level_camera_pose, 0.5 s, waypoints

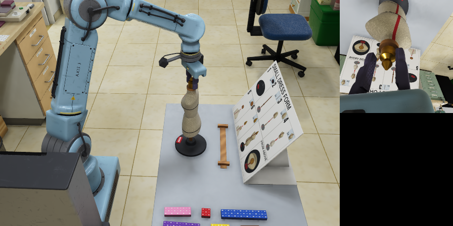R 49 650 916, -1 100 -1, -42 0 91, 34. Base. Camera 971, -2 66 75, 100 3 0
R512662479499600499458500591034 B500500500

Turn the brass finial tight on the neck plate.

R512662478500600500428500569035 B499500500
